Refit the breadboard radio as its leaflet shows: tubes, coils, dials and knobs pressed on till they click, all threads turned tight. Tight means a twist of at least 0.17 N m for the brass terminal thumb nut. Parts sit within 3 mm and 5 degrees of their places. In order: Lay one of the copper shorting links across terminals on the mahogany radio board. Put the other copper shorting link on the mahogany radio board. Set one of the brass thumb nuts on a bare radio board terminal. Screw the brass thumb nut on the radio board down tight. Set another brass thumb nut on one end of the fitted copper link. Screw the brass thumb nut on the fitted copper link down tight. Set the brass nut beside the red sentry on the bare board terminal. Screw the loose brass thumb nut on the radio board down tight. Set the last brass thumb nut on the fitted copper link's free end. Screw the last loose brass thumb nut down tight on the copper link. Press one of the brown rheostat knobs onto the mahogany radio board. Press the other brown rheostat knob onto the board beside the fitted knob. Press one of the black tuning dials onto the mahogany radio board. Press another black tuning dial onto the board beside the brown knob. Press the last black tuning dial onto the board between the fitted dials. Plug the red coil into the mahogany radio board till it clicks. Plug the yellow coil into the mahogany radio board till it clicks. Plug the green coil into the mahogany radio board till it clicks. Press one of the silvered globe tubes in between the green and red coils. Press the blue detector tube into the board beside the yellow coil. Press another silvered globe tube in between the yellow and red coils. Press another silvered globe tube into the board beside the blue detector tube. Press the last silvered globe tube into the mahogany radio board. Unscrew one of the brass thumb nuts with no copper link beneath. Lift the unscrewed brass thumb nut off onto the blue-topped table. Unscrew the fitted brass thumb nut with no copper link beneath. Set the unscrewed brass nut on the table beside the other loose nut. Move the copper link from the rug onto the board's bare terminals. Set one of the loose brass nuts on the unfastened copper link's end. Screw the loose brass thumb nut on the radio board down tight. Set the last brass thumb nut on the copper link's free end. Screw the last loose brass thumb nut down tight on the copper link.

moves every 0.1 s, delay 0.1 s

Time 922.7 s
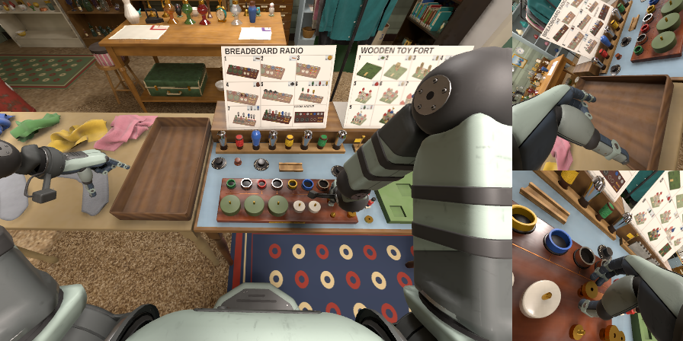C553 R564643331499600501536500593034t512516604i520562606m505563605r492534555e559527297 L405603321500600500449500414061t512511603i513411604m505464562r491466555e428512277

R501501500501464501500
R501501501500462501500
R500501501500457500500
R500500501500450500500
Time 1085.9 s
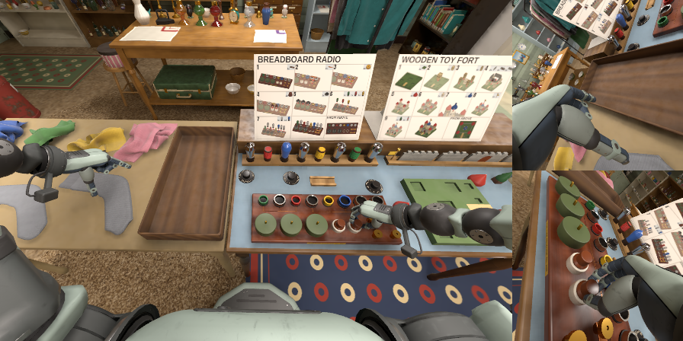C553 R580642308493600499430496572014t511526603i521555606m503551605r491536547e617535260 L407603321500600500449500414061t512511603i513411604m505464562r491466555e433510276

R500498499t499500500i499501500m500502500
R500497500t500500499i499500499
R498488501500499500500t500499499i499500499m500501499
R493480504500498500500t500498500i499502500m500503500e483478504
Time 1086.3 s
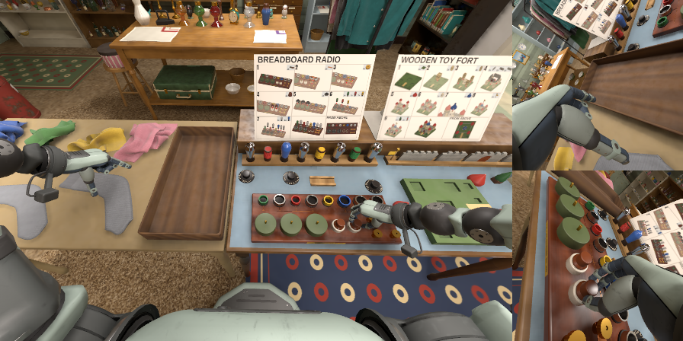C553 R580641309493600500430496572019t510524604i520558607m503554605r491536547e617535260 L407603321500600500449500414061t512511603i513411604m505464562r491466555e433510277

R481480512500496500500t501494500i499506500m500507500r500499502e476477517
R468486519500494500500t502491501i500507500m501509501r500498505
R459491525500493500500t502490501i501507499m502510500r500498506
R457493527501493499500
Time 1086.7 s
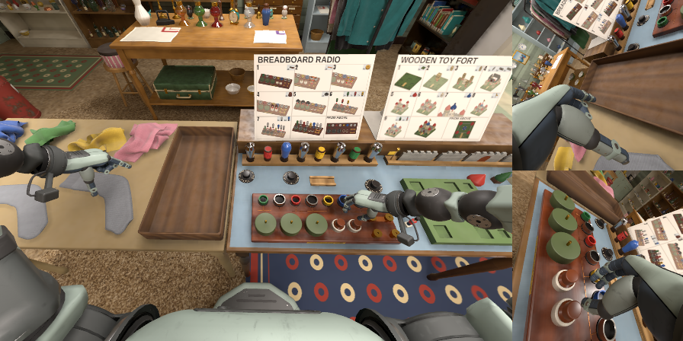C553 R572633314494600499426496568030t511519604i519562606m503560605r491535549e610528266 L407603321500600500449500414061t512511603i513411604m505464562r491466555e433510277

R455494527501493499500r500500504
R454495527501492500500m501501500
R454496527501492500500
R454497528501492500500
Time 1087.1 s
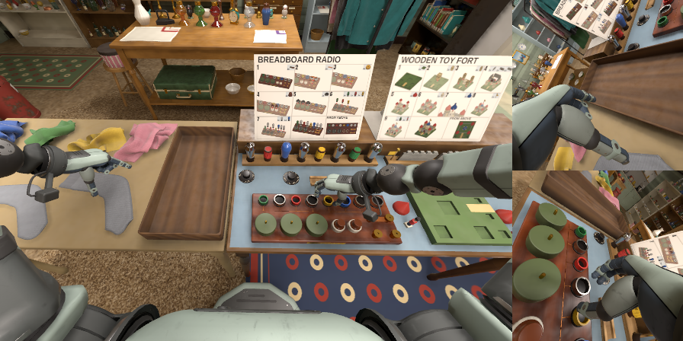C553 R550630327495600499419497558042t512512604i520567605m505567605r491534555e595527282 L407603321499600500449500414061t512511603i513411604m505464562r491466555e433510277

R454498528501492500500
R454499527501492500500
R454499527501492499500
R455500527501493499500
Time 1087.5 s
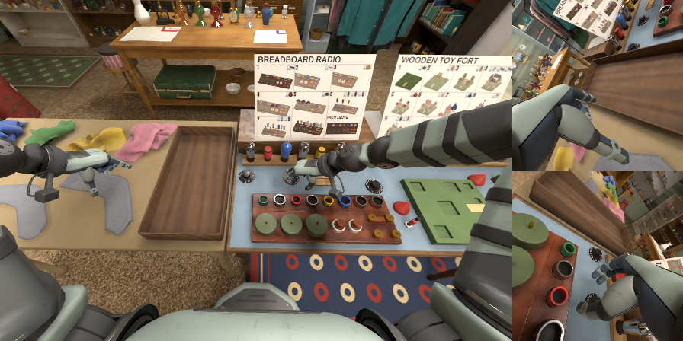C553 R533629337496600499413497549042t512512604i520567605m505567605r491534555e584528291 L407603321499600500449500414061t512511603i513411604m505464562r491466555e433510276

R455501527501493500500
R454501527501492500500
R455502528501492500500
R455503527501493500500
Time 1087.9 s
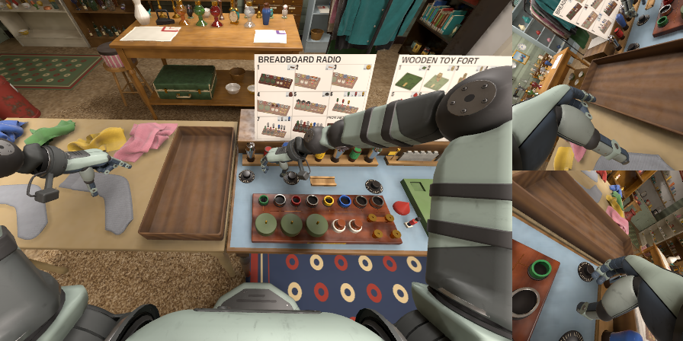C553 R514629349498600500408498539042t512512604i520567605m505567605r491534555e569534300 L407603321499600500449500414061t512511603i513411604m505464562r491466555e433510276

R459506524501493500500
R465508521501494500500
R477513514501496500500
R488516507501498500500
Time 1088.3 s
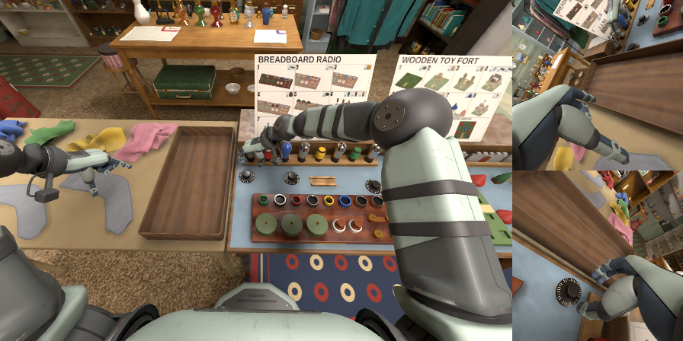C553 R497631360499600500405499530042t512512604i520567605m505567605r491534555e556544306 L407603321500600500449500414061t512511603i513411604m505464562r491466555e434510276

R497511502501499500500
hold
hold
R501501498
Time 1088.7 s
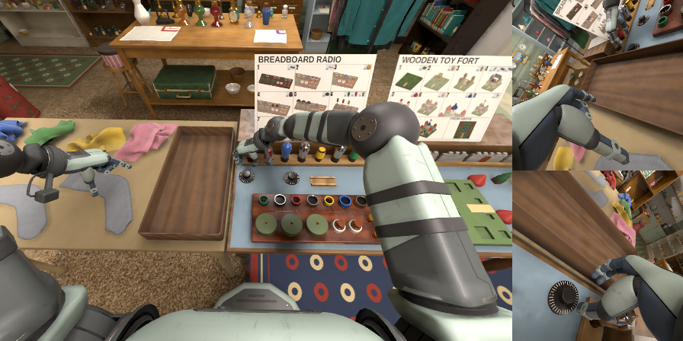C553 R493635362499600501404499528042t512512604i520567605m505567605r491534555e552550307 L407603321500600500449500414061t512511603i513411604m505464562r491466555e434510276

R501502499
R501511499
R501520498
R501524498
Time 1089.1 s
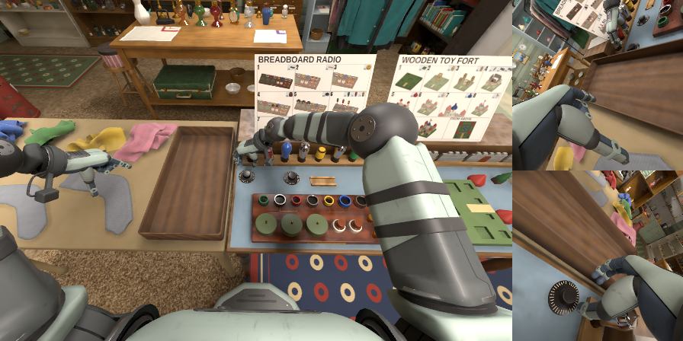C553 R493637362499600501404499528042t512512604i520567605m505567605r491534555e552551308 L407603321500600500449500414061t512511603i513411604m505464562r491466555e434510276

R502524498
R502522499
R501518499
R501514499
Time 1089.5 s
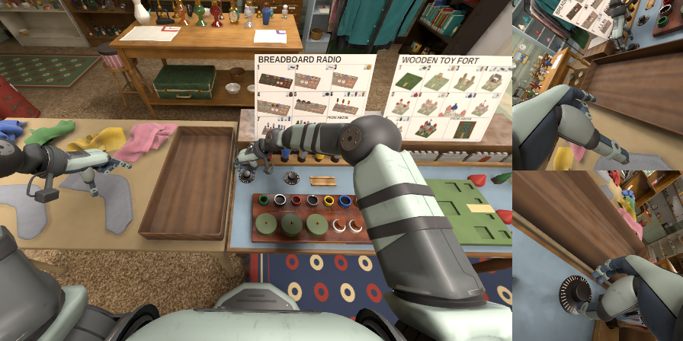C553 R493647362499600501404499528042t512512604i520567605m505567605r491534555e551558309 L407603321500600500449500414061t512511603i513411604m505464562r491466555e434510276

R501510499
hold
hold
hold
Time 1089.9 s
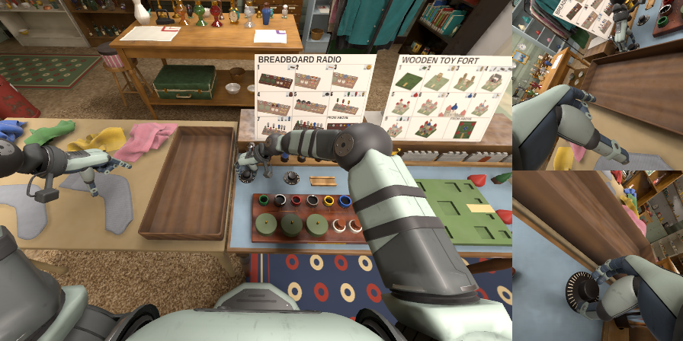C553 R493651362499600501404499528042t512512604i520567605m505567605r491534555e550561310 L407603321500600500449500414061t512511603i513411604m505464562r491466555e434510276

Rt500504500i500497500m500497500
R501500498t500507500i500493500m500493500
Rt500510500i500490500m500490500
Rt500511500i500489500m500489500
R501500499t500506500i500494500m500495500
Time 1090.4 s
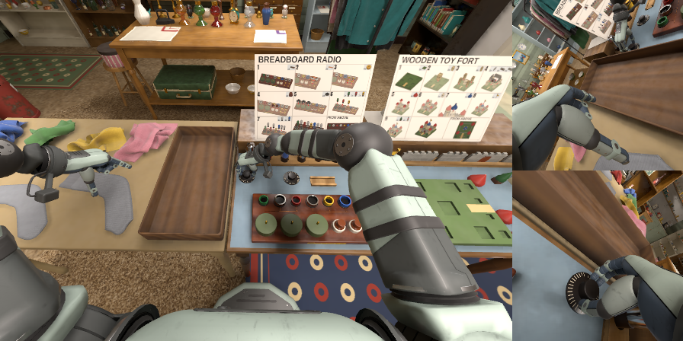C553 R493651362499600501404499528030t512518605i520561605m505560605r491534555e550561310 L407603321500600500449500414061t512511603i513411604m505464562r491466555e434510276

Rt501505498i500498499m500499499r500500499
Rt502512496i499496498m500497498r500500497
Rt502517495i499493498m500495497
Rt502515496
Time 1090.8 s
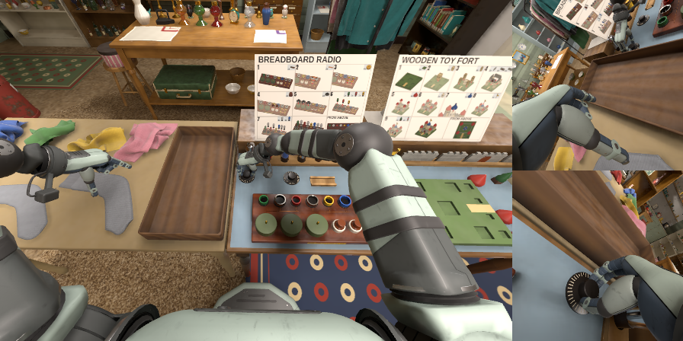C553 R493651362499600501404499528024t512521604i520558605m505557605r491534554e550561310 L407603321500600500449500414061t512511603i513411604m505464562r491466555e434510276

R501498498t502515496i499490498m500492498r500500498
R502489496m500492498r500500498
R504480492r500500498
R508474480t501516496r500500498
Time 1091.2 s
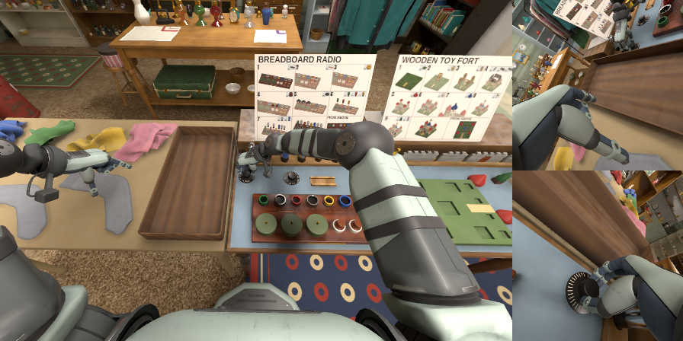C553 R493649361499600501404499528023t513522604i520558605m505556605r491534551e551559309 L407603321500600500449500414061t512511603i513411604m505464562r491466555e434510276

R512473466500499500500e512461490
R516474456r500501498e515458486
R517477451
R517481450
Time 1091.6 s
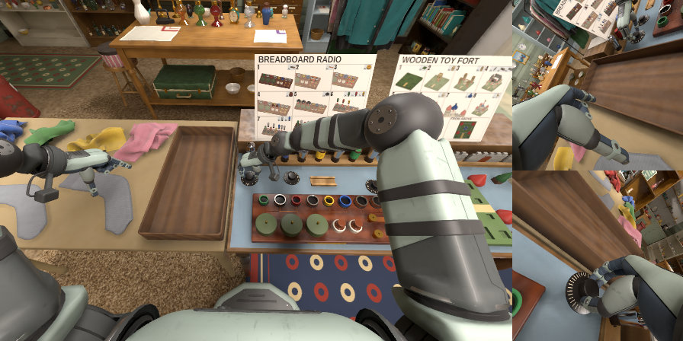C553 R497638349499600501404498527023t512522604i520558605m505556605r491534549e557543305 L407603321500600500449500414061t512511603i513411604m505464562r491466555e434510276

R518483449r500501499
R518485448
R518487448
R517491451
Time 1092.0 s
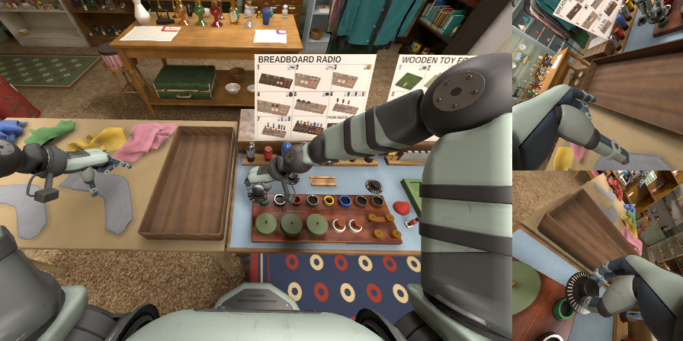C553 R504630328499600501404498527023t512522604i520558605m505556605r491536548e564528296 L407603321500600500449500414061t512511603i513411604m505464562r491466555e434510276

R515497457
R511507470
R507514483
R503512494
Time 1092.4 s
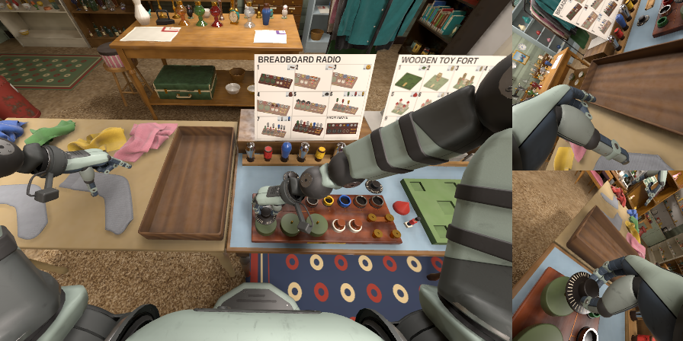C553 R509628311498600501404498527023t512522604i520558605m505556605r491536547e569522291 L407603321500600500449500414061t512511603i513411604m505464562r491466555e433510277

R502506498
hold
hold
R501505499499500501500
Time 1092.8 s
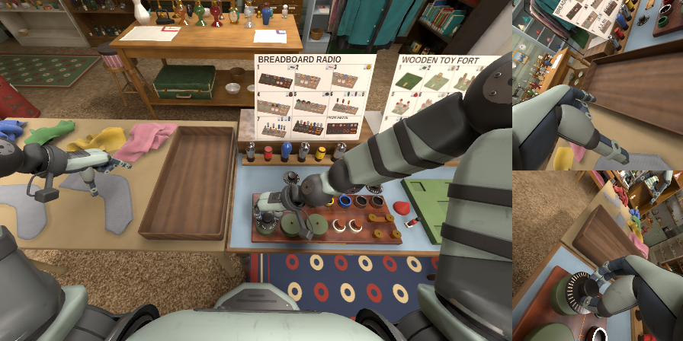C553 R510631309499600501404499527023t512522604i520558605m505556605r491536547e569524293 L407603321500600500449500414061t512511603i513411604m505464562r491466555e433510276

R501509500499500502500
R501510500499500502500
R501508500
R501507499
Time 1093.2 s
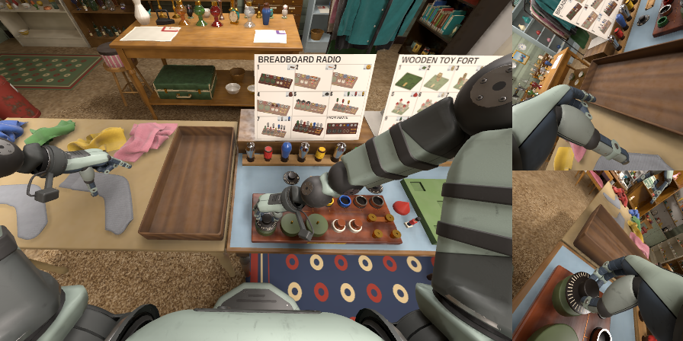C553 R510634309497600499404497527023t512522604i520558605m505556605r491536547e570527295 L407603321500600500449500414061t512511603i513411604m505464562r491466555e433510276

R501506499
R501504499
hold
Rt503516495
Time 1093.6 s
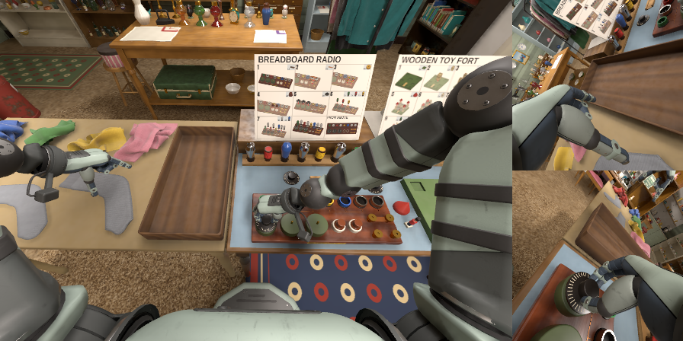C553 R509636309497600499404497527023t512522604i520558605m505556605r491536547e570529296 L407603321500600500449500414061t512511603i513411604m505464562r491466555e433510276

hold
Rt503520494i498489497m499492497
R501503499t504530488i497483494m499486494
R501506499t504533485i497481493m499485493
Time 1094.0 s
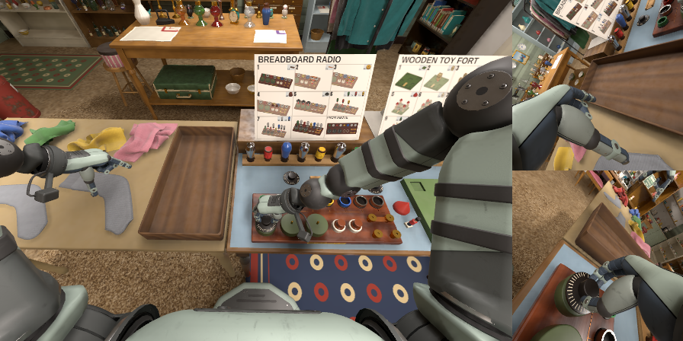C553 R509636309497600499404497527023t513522604i520558605m505556605r491536547e570529296 L407603321500600500449500414061t512511603i513411604m505464562r491466555e433510276

R502508499t504534484i498479493m500484493
R502507499
R503508498t504534484i498480493
R503509498
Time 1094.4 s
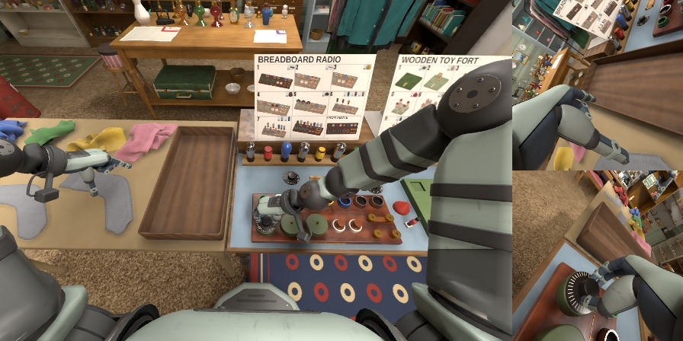C553 R509638310496600500404497527021t513522604i520557605m506555605r491536547e569531298 L407603321500600500449500414061t512511603i513411604m505464562r491466555e433510276

R504510497
R504512497
R504513497
R504511497
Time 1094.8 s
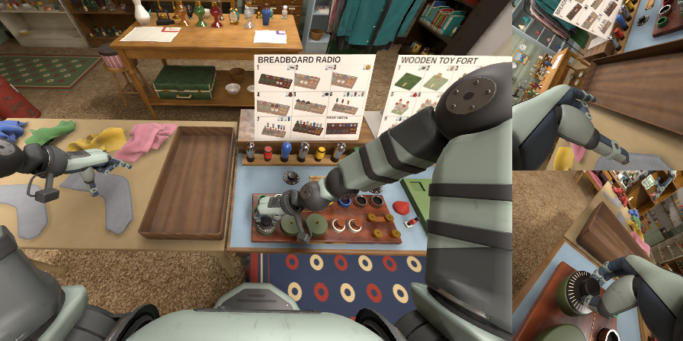C553 R509639310496600500404496527020t513523604i520557605m506555605r491536547e570532299 L407603321500600500449500414061t512511603i513411604m505464562r491466555e433510277

R502504497
R501498498
R500495498
R500494498
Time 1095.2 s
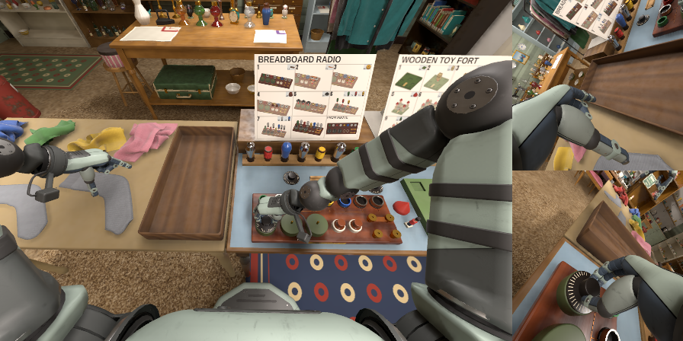C553 R510639310497600499404497527021t512523604i520557605m506555605r491536547e569531298 L407603321500600500449500414061t512511603i513411604m505464562r491466555e433510276

hold
hold
hold
R500498498t504527489i498485495m499487494
Rt501510498i499495499m500496499
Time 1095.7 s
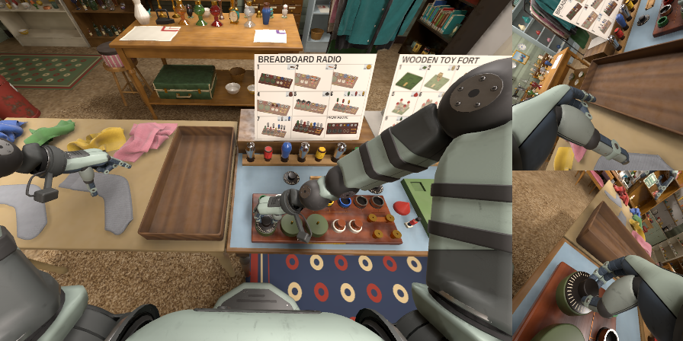C553 R510638309497600499404497527021t512522604i520557606m506555605r491536547e569530297 L407603321500600500449500414061t512511603i513411604m505464562r491466555e433510276

Rt500499500i500501500m500501500
R501497499
R505489500i500501500m500501500
R511482502500501500500t501501500i500501500
R525483508500504500500t500498500i500503500m500502500
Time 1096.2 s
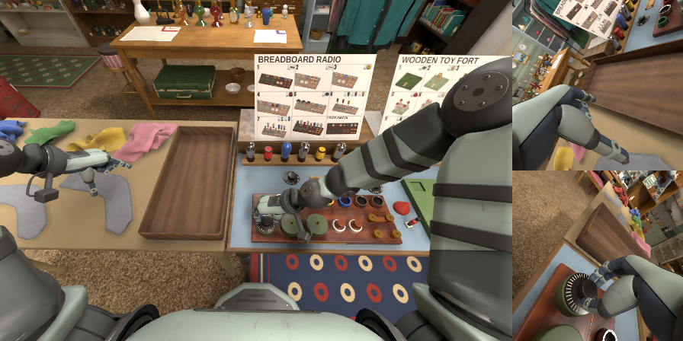C553 R510636309496600499404497527026t512520604i521559606m505557606r491536547e570529296 L407603321500600500449500414061t512511603i513411604m505464562r491466555e433510276

R538489514500506500500t500494500i500506500m500506500r500499503
R547494518500506500500t500491500i500508500m500509500r500499504
R550497519501507500500t501493500r500499505 L502500499
R551499519501507499500i499502499r500499504
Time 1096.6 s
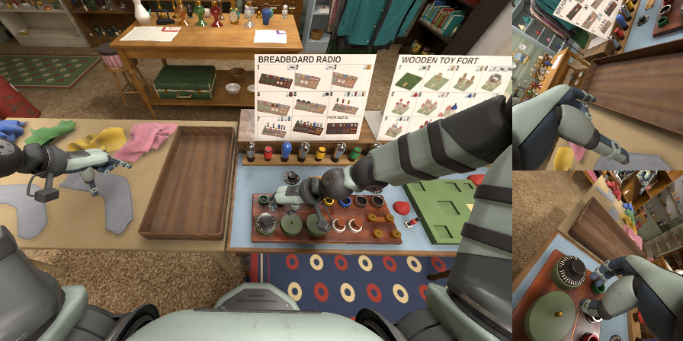C553 R523630315496600500406497534036t512516604i521565606m505563606r491535550e581524289 L407603321500600500449500414061t512511603i513411604m505464562r491466555e433510276

R551500519500507499500r500499504
R551500519500507500500i500499500
R551500519500507500500
R551501518500507499500
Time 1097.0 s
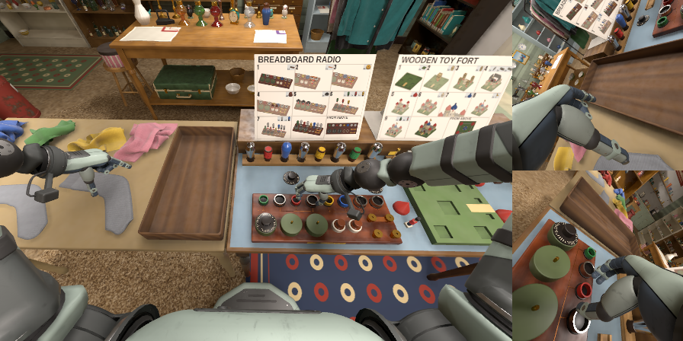C553 R547630324496600501410496544042t513512604i520567605m505567606r491534555e595526282 L407603321500600500449500414061t512511603i513411604m505464562r491466555e433510276

R551502518500507499500
R550502519500507500500
R550503519500507500500e515510495
R551503519500507499500e514511496
